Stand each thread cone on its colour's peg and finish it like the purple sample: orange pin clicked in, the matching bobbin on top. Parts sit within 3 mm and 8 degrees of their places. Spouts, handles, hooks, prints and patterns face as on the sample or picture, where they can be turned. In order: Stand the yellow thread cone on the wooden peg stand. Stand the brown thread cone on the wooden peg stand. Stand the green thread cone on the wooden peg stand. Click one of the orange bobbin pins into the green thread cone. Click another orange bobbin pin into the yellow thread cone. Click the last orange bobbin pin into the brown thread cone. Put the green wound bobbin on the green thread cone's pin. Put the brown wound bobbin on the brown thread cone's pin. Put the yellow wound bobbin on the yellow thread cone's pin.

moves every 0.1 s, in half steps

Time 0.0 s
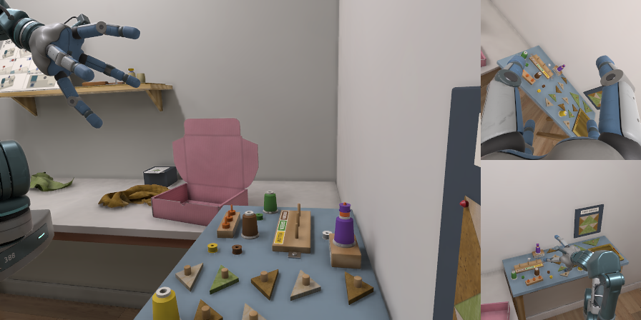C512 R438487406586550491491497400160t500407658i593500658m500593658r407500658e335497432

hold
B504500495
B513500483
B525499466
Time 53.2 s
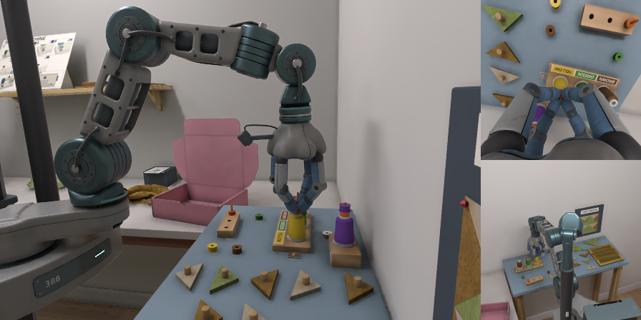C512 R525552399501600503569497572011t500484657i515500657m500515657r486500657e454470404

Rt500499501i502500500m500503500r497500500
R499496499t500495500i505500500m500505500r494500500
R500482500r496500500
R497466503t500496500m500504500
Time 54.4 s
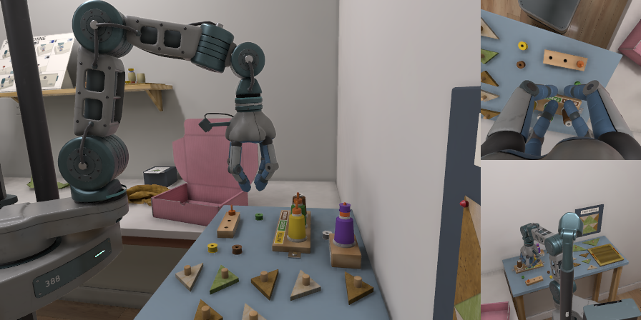C512 R502547423501600501566499575023t500479657i521500657m500521657r479500657e433464416

R443530559499496501500
R452528551e471498528
R467522535
R480516522
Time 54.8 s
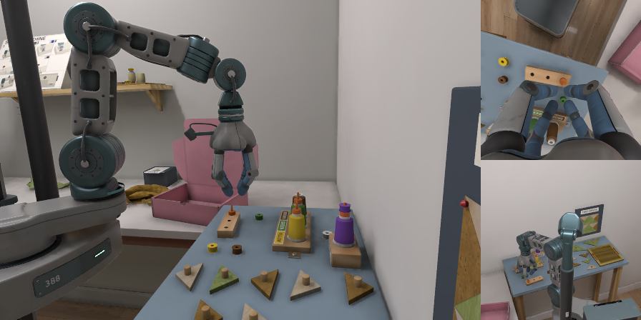C512 R493553433500600500565500576023t500479657i521500657m500521657r479500657e426463421

R490510510499500501500
R496506504
R499504501
hold
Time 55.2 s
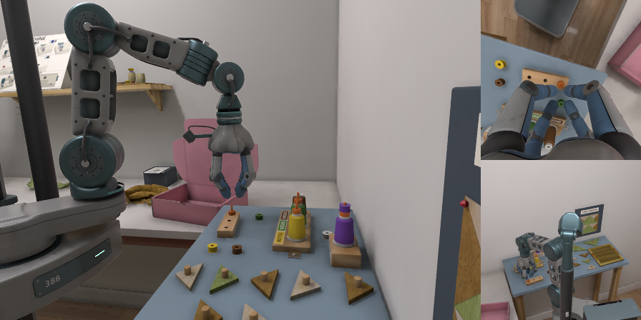C512 R492554434500600500565501576023t500479657i521500657m500521657r479500657e426463422

hold
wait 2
R496520498
R492538500t500505500i496500500m500495500r505500500
R492542500
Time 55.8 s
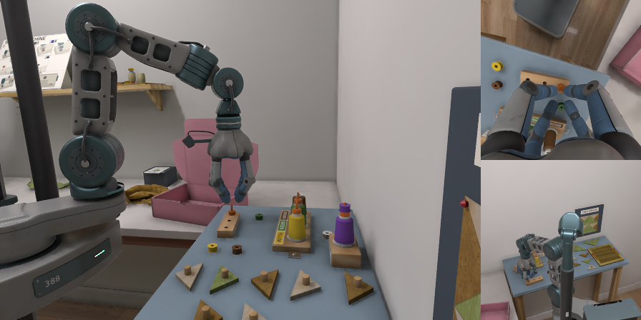C512 R491557433500600500565501576023t500479657i521500657m500521657r479500657e427463422

R497536500t500505500i496500500
R500524500501500499500t500505500i495500500m500495500r505500500
R500514500t500505500m500495500r505500500
Rt500505500i495500500m500495500r505500500
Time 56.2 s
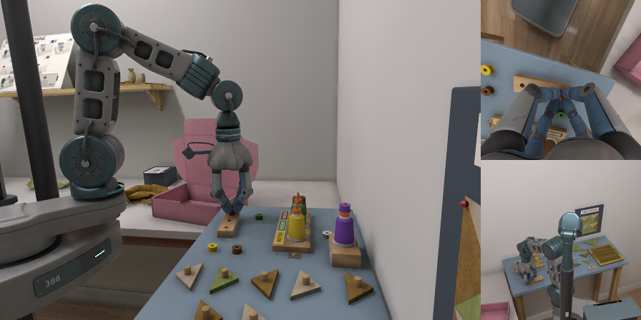C512 R491564433500600500565500576008t500487658i515500657m500514657r486500657e429463422

Rt500505500i495500500m500495500r505500500
Rt500506500i495500500m500495500r505500500
Ri495500500m500494500r506500500
Rt500502499i493500499m500494499r507500499
